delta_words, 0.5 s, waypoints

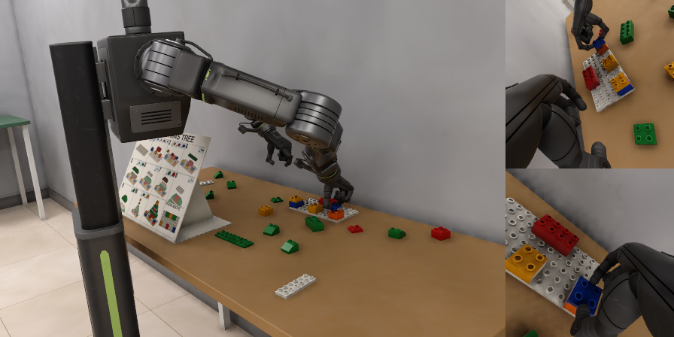R 194 469 1292, -11 99 6, 76 5 64, 17, tips 13 18 92, 14 57 92, 6 38 52, -8 35 47, -18 35 43. L 56 395 1515, 1 100 0, -75 0 66, 28, tips 13 -11 90, 13 -67 92, 5 -37 63, -8 -34 55, -18 -33 50. Base. Camera 506, -2 25 97, 100 8 0

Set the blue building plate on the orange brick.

R right 6 down 8 near 1 tipaway 2 cw 1 tipleft 4 close 15t500511495i502487494m500500500r500499501l500500500 L right 0 open 1t499500501i500500500m500500499r500500500l500500500 B500500500
